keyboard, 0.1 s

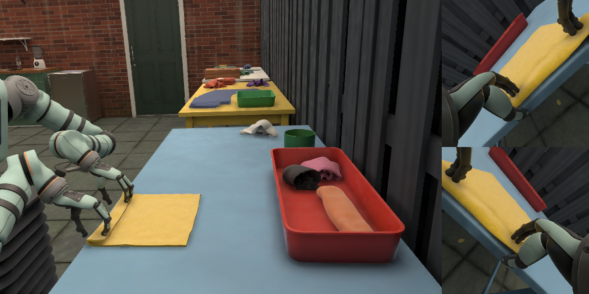R -310 411 731, 15 99 -1, 99 -15 -5, 37, tips 12 15 104, 18 64 105, 4 64 105. L -303 411 900, 15 99 -1, -99 15 5, 37, tips 12 -15 104, 18 -64 105, 4 -64 105. Base. Camera 425, -1 29 96, 100 4 0

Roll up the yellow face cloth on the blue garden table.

R> a4 f1 w1 l3 x1 L> a4 f1 l3 x1
